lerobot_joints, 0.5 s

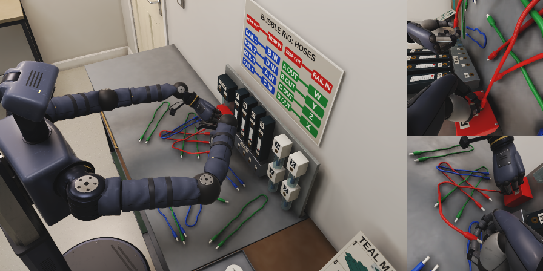R joints 81 35 -86 71 98 -69 -16, 602 -162 67, -28 -12 -95, 57 78 -26, 0, tips 18 36 106, 19 55 107, 7 45 63, -10 43 56, -22 42 51. L joints 69 6 -63 38 101 -44 -115, 760 -22 57, 71 -21 -68, 28 96 0, 0, tips 14 -44 123, 17 -54 126, 6 -44 70, -10 -41 62, -21 -40 56. Torso joints 674. Base. Camera -77 -871 1157, 47 53 -71, 75 -66 0
{"right_j1.pos": 81.4, "right_j2.pos": 34.9, "right_j3.pos": -85.5, "right_j4.pos": 71.5, "right_j5.pos": 97.7, "right_j6.pos": -68.8, "right_j7.pos": -16.1, "right_grip.pos": 0, "right_thumb_x.pos": 18.2, "right_thumb_y.pos": 35.6, "right_thumb_z.pos": 105.8, "right_index_x.pos": 19.3, "right_index_y.pos": 55.5, "right_index_z.pos": 107.5, "right_middle_x.pos": 6.5, "right_middle_y.pos": 45.0, "right_middle_z.pos": 62.7, "right_ring_x.pos": -10.1, "right_ring_y.pos": 43.0, "right_ring_z.pos": 56.2, "right_little_x.pos": -21.8, "right_little_y.pos": 41.9, "right_little_z.pos": 50.6, "left_j1.pos": 68.7, "left_j2.pos": 6.1, "left_j3.pos": -62.5, "left_j4.pos": 38.0, "left_j5.pos": 100.9, "left_j6.pos": -44.5, "left_j7.pos": -115.3, "left_grip.pos": 0, "left_thumb_x.pos": 14.4, "left_thumb_y.pos": -43.7, "left_thumb_z.pos": 123.3, "left_index_x.pos": 16.9, "left_index_y.pos": -53.8, "left_index_z.pos": 125.8, "left_middle_x.pos": 6.4, "left_middle_y.pos": -43.8, "left_middle_z.pos": 70.1, "left_ring_x.pos": -9.6, "left_ring_y.pos": -40.7, "left_ring_z.pos": 62.0, "left_little_x.pos": -21.4, "left_little_y.pos": -39.9, "left_little_z.pos": 56.1, "t1.pos": 673.7, "forward.pos": 0.0, "left.pos": 0.0, "turn_left.pos": 0.0}

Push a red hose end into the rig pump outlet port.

{"right_j1.pos": 81.4, "right_j2.pos": 34.9, "right_j3.pos": -85.5, "right_j4.pos": 71.5, "right_j5.pos": 97.7, "right_j6.pos": -68.8, "right_j7.pos": -16.1, "right_grip.pos": 0, "right_thumb_x.pos": 19.9, "right_thumb_y.pos": 49.8, "right_thumb_z.pos": 98.6, "right_index_x.pos": 21.7, "right_index_y.pos": 40.7, "right_index_z.pos": 97.5, "right_middle_x.pos": 6.5, "right_middle_y.pos": 45.0, "right_middle_z.pos": 62.6, "right_ring_x.pos": -10.6, "right_ring_y.pos": 42.5, "right_ring_z.pos": 55.9, "right_little_x.pos": -21.5, "right_little_y.pos": 41.5, "right_little_z.pos": 50.8, "left_j1.pos": 68.1, "left_j2.pos": 7.0, "left_j3.pos": -62.9, "left_j4.pos": 39.5, "left_j5.pos": 100.3, "left_j6.pos": -44.0, "left_j7.pos": -114.2, "left_grip.pos": 10, "left_thumb_x.pos": 15.0, "left_thumb_y.pos": -28.2, "left_thumb_z.pos": 124.1, "left_index_x.pos": 15.2, "left_index_y.pos": -64.7, "left_index_z.pos": 125.6, "left_middle_x.pos": 6.4, "left_middle_y.pos": -43.8, "left_middle_z.pos": 74.4, "left_ring_x.pos": -9.6, "left_ring_y.pos": -40.7, "left_ring_z.pos": 64.4, "left_little_x.pos": -21.5, "left_little_y.pos": -38.9, "left_little_z.pos": 59.6, "t1.pos": 673.5, "forward.pos": -0.1, "left.pos": 0.0, "turn_left.pos": 0.0}
